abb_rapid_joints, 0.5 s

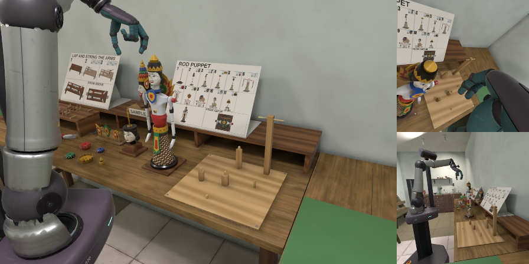R joints -59 14 46 65 -49 100 78, 144 449 475, 1 -1 -100, 97 26 1, 54, tips 15 12 124, 24 81 125, 6 81 125, -10 40 66, -22 39 59. Torso joints 586. Base. Camera 446 -422 592, -10 90 -42, 99 9 -4
MoveAbsJ [-59.2,14.1,46.0,65.2,-48.7,100.2,78.0], vmax, fine, tool0;
g_MoveTo 53.6;
Set_thumb [14.9,12.3,124.3];
Set_index [24.0,80.7,125.0];
Set_middle [6.1,81.2,125.2];
Set_ring [-9.9,39.9,66.0];
Set_little [-21.6,38.7,59.5];
Set_torso [586.3];
Set_base [0.0,0.0,0.0];

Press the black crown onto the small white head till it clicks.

Stop;
